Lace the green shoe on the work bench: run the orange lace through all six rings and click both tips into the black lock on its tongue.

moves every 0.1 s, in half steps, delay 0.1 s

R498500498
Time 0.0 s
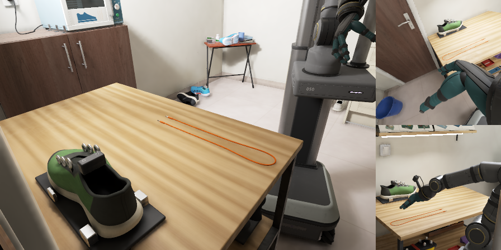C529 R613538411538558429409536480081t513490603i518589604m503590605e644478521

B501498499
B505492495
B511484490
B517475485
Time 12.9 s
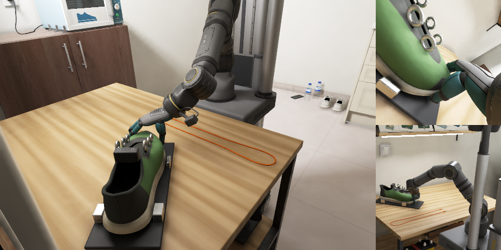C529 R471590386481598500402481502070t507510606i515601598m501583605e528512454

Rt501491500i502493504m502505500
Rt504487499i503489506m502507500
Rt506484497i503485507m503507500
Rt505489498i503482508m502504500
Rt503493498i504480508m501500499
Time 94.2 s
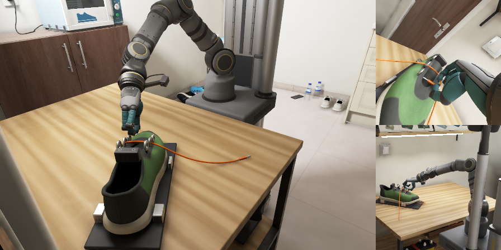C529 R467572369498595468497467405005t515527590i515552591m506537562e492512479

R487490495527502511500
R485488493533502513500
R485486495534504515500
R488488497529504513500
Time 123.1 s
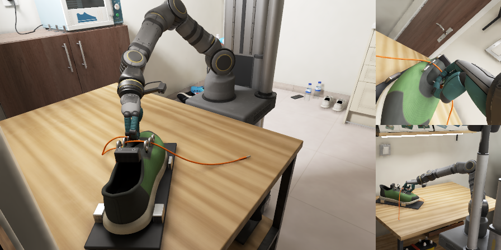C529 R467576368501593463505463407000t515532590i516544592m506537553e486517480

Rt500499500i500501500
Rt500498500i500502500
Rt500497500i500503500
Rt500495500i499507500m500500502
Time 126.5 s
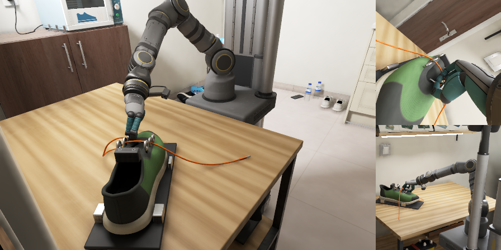C529 R466576368481590461513463408000t515532589i516546591m505537553e488515481

R498502500500500498500t501505498i501495498
R500500500501502492500
R502500500500504484500t501504498i501496498
R504498500499506474500
R506498499499508468500t500503498
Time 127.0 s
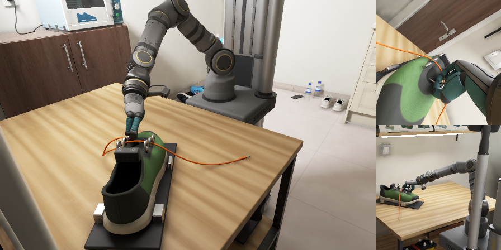C529 R466576368484591462510463408000t515532590i516546591m505538553e488515480

R508496499501508466500t500502499i500498499
R510496499501508468500t500501500i500499500m500499502
R510496499501508470500m500499503
R508498499500506476500i500498499
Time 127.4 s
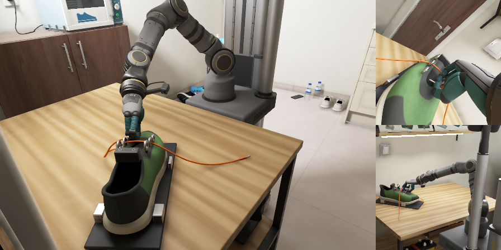C529 R468576368501593462499462407000t515532590i516546591m505538553e487516480

R510498499500504484500t500502499m500500502
R508498499m500500502
hold
hold
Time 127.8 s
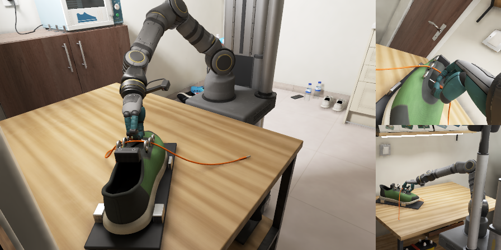C529 R470575368510592462491463408000t515532590i516546591m505537556e487516480

Rt500501500i500499500m500500501
Rm500500502
hold
R500498502499500494500m500500502
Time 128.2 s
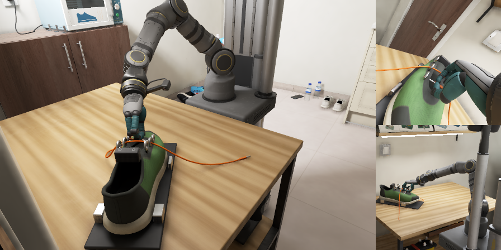C529 R470575368510592462491463408000t515532590i516546592m505537558e487516480

R504496502499498486500e498502500
R506496501498498484500
R508498499m500500501
R508498499
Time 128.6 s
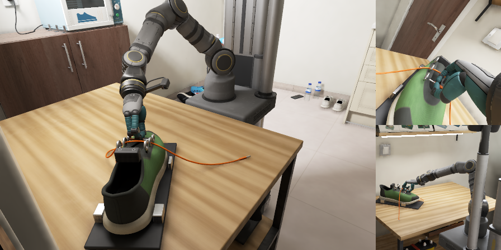C529 R471575368516591462490463408000t515532590i516546592m506537559e487516480

R508498499500500498500m500500501
R508498501
R510500501m500500501
R512500501
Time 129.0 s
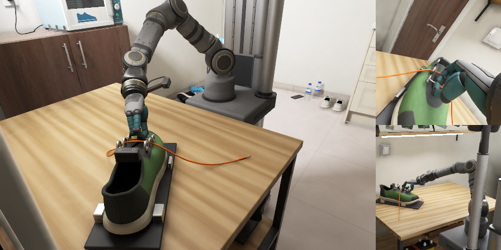C529 R473575368518591462489463408000t515532590i516546592m506536560e487516480

R514500499
R512500499
hold
hold
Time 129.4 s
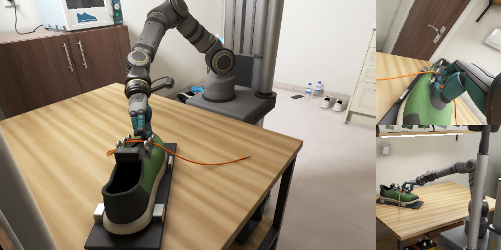C529 R475575367518591462489463408000t515532590i516546592m506536561e487515480

hold
hold
hold
hold
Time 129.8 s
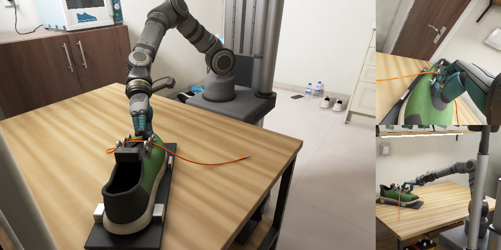C529 R475575367518591462489463408000t515532590i516546592m506536561e487515480

hold
hold
hold
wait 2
Rt501500500i500499500
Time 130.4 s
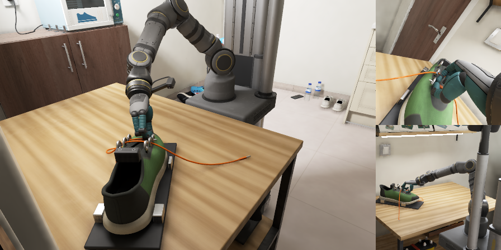C529 R475575367518591462489463408000t515532590i516546592m506536561e487515480

Rt500499500i500501500
hold
Rt500498500i500503500
Rt500497500
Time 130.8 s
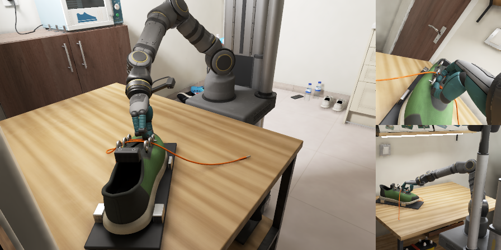C529 R475575367518591462489463408000t515531590i516547592m506536561e487515480

Rt500495500i499504500
Rt500496500
hold
Ri500501500
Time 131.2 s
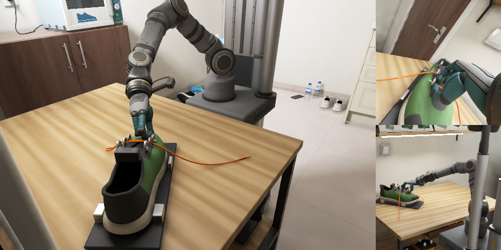C529 R475575367518591462489463408004t515527590i515551592m506536561e487515480

hold
hold
hold
hold
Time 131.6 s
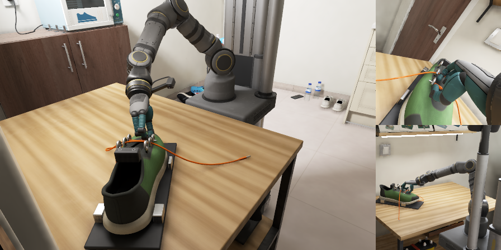C529 R475575367518591462489463408005t515526590i515551592m506536561e487515480

hold
hold
hold
hold
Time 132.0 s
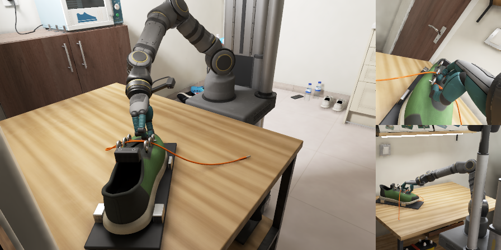C529 R475575367518591462489463408005t515526590i515551592m506536561e487515480

hold
hold
hold
hold
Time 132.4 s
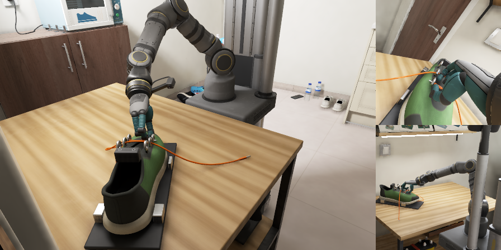C529 R475575367518591462489463408005t515526590i515551592m506536561e487515480

hold
hold
hold
hold
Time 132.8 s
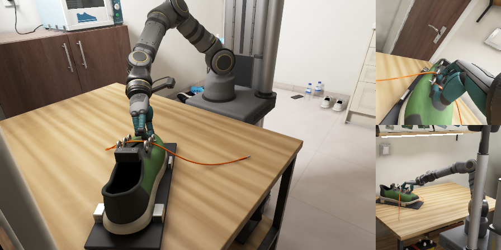C529 R475575367518591462489463408005t515526590i515551592m506536561e487515480

hold
hold
hold
hold
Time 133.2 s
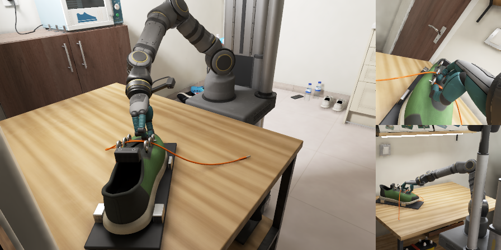C529 R475575367518591462489463408005t515526590i515551592m506536561e487515480

hold
hold
hold
hold
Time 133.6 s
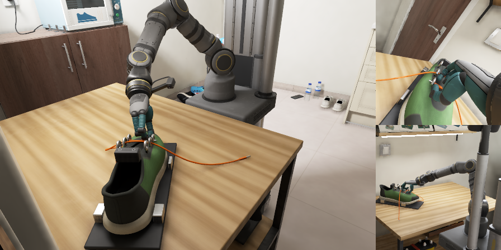C529 R475575367518591462489463408005t515526590i515551592m506536561e487515480

hold
hold
hold
hold
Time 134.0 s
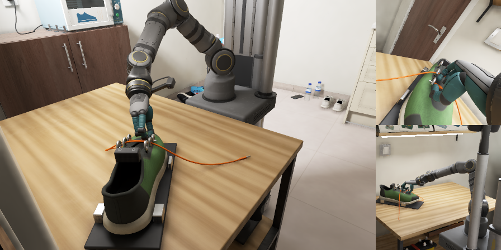C529 R475575367518591462489463408005t515526590i515551592m506536561e487515480

hold
hold
hold
hold
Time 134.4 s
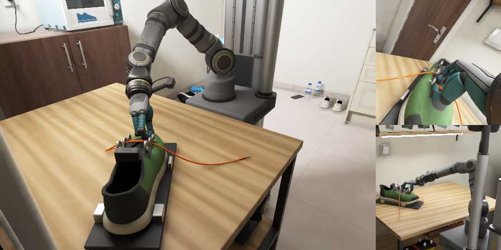C529 R475575367518591462489463408005t515526590i515551592m506536561e487515480

hold
hold
hold
R496500500503500508500
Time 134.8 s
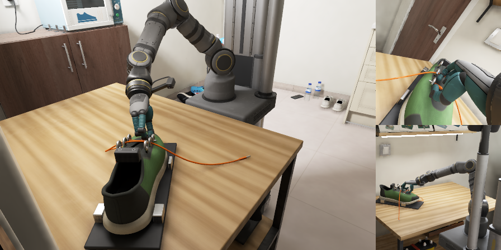C529 R475575367518591462489463408005t515526590i515551592m506536561e487515480

R492502499506500516500
R488506497509500527500t500501500i500501500
R486508497509498533500m500500501
R486506497509498533500
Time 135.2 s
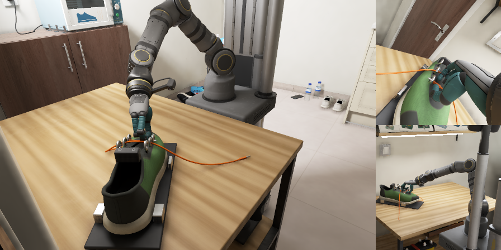C529 R474576367508593465493466406005t515527590i515552592m506536561e490514479

R488504499509500527500
hold
R496500500503500508500m500500501
R498498500500500502500
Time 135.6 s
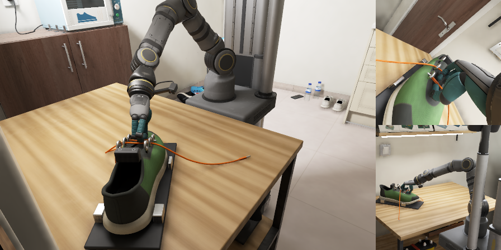C529 R471577367495595469498469405005t515527590i515552592m506536562e495511476

Rt500502500i500497500
Rt500504500i500495500
Rt500504500i501495500
Rt500504500i501495500
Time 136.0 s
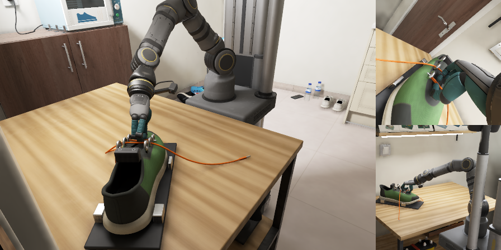C529 R471576367494595469499469405001t515529590i515549592m506536562e495511475

Ri501495499
Rt500498500
Rt500501498i500497498m500500499
Rt501505497i501495497m500500498
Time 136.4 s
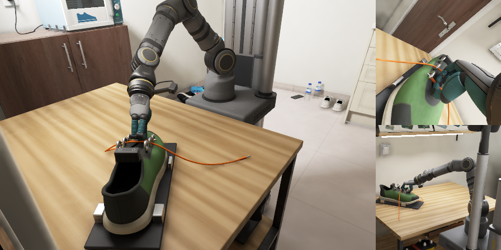C529 R471576367494595469499469405000t515530591i516545592m506536562e495511475

Rt501507497i501495497m500500497
hold
Rm500500497
hold
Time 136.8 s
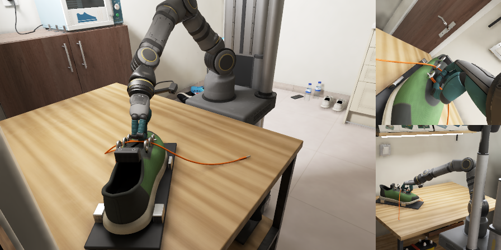C529 R471576367494595469499469405000t515530590i516545592m506537559e495511475

Rm500500497
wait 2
Rm500500497
R498498502496502500500t501509496i501492495
R496494504492506503500t501509495i501491495
R497492506488508503500t501510495m500501499
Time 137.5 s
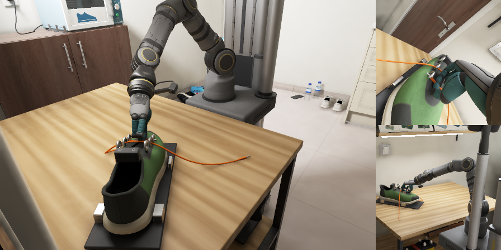C529 R471576367494595468498468405000t515531591i516545592m506537554e495511476

R498492504490508503500m500501499
R504496504494504503500
R508496501
R512498501
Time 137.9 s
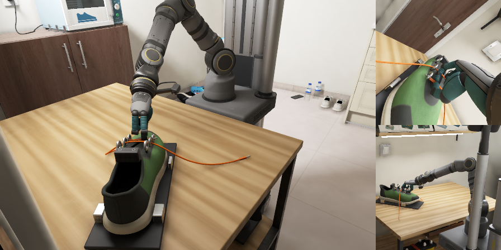C529 R471575368490593464495463407000t515531590i520544592m506538553e494511479

R512498501
R516500500
R498500500
Rt504508495i498491494
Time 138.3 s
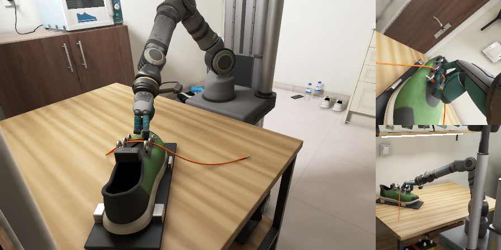C529 R472575368490593464495463407000t513532590i520544592m506538553e494510479

hold
hold
hold
R498500500
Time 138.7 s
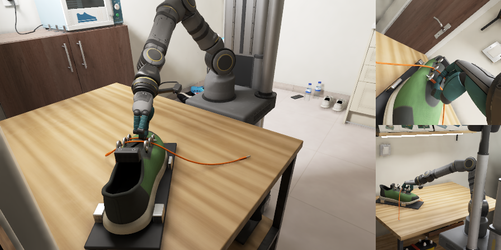C529 R472575368490593464495463407000t514531590i516545592m506538553e494510479

hold
R496500500
R494500501498502500500
R492500499
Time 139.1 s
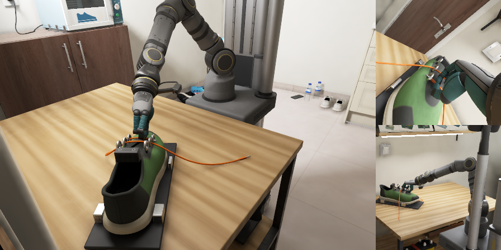C529 R472575368490593464495463407000t514531590i516545592m506538553e494510479

R494504497
hold
R502504496
R506500497
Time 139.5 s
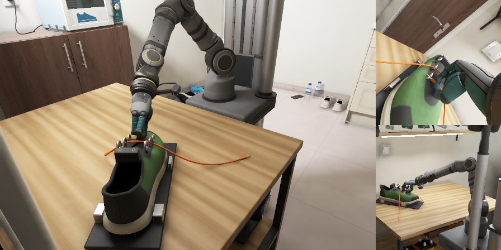C529 R471575367490592463494462408000t514531590i516545592m506538553e493511479

R510500499
R512500499
R514500499
R514500499
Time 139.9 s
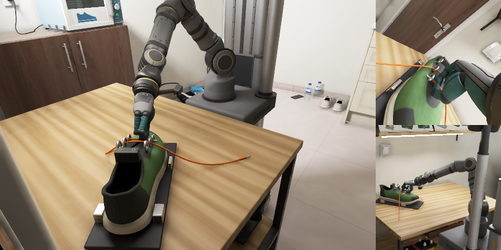C529 R473575367490592463494462408000t514531590i516545592m506538553e493511479

R500500500
hold
hold
hold
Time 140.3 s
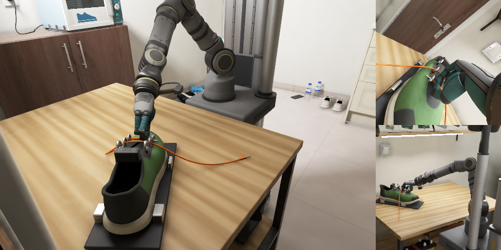C529 R473575367490592463494462408000t514531590i516545592m506538553e494511479

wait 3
R496502498
R492502499500498498500
R490500501
R491498507
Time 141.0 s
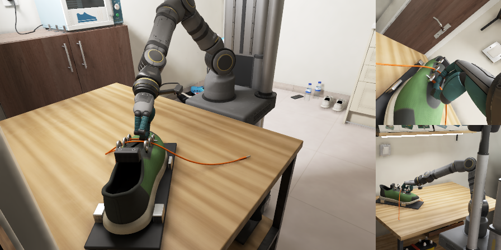C529 R472575367491592463495462408000t514531590i516545592m506538553e493511479

R495498509
R501498506
R504498502
R510500499
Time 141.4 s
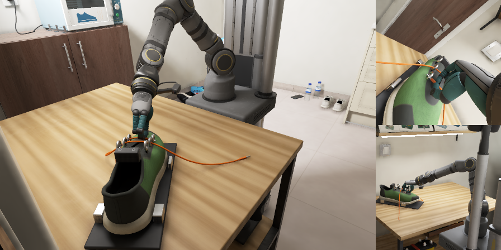C529 R472575368491592463495462408000t515530591i516544592m506538553e493511480

R512500499
R514500501
R516500500502500500500
R500500500500500500500
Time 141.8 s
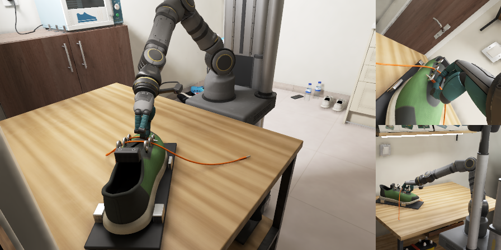C529 R473575368491592463495462408000t515531591i516544592m506538553e493510480

hold
hold
hold
hold
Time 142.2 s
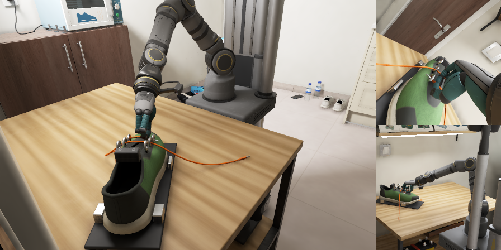C529 R473575368491592463495462408000t515530591i516544592m506538553e493510480

hold
R498500500502500500500t501508496i501494496
Rt500503499i500498499
Rt500499500i500501500
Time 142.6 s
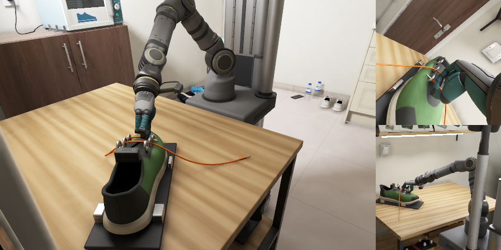C529 R473575368491592463495463407000t515530591i516544592m506538553e493510480

Rt500498500
Rt500497500i500502500
Rt500496500i499505500m500500501
Ri499507500m500499504
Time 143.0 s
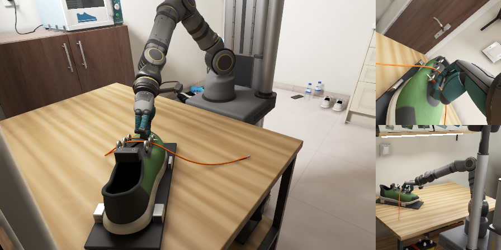C529 R473575368491593463495463407001t515528591i516546592m506538553e494510480

Rt499499500m500499506
Rm500499506
Rm500500505
hold
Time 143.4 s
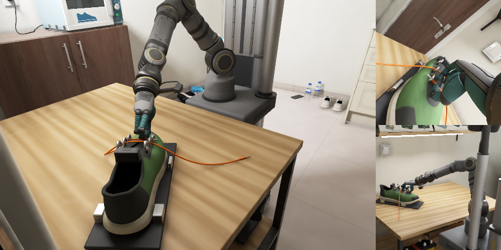C529 R473575368491593463495463407005t514527591i515552592m506536559e494510480

Rm500500502
R498498502
R500496502
R500496502
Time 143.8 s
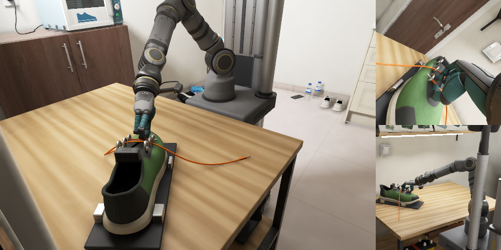C529 R473575368491593463495463407005t514527591i515552592m506536562e494510480

hold
hold
R498498500
hold
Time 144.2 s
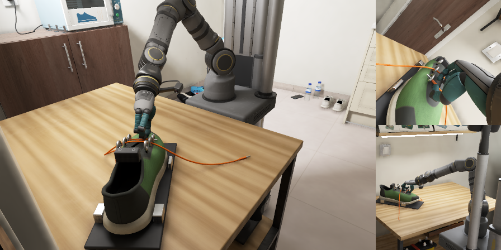C529 R473574368491593463495463407005t514527591i515552592m506536562e494510480

R498500500
R498504498503500494500
R495508494507498487500
R493510493508498483500
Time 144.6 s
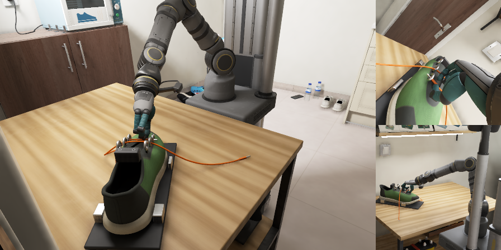C529 R473575368493593464494464407005t514527591i515552592m506536562e494510479

R491510493509498485500
R493506495505500489500
hold
R500500500
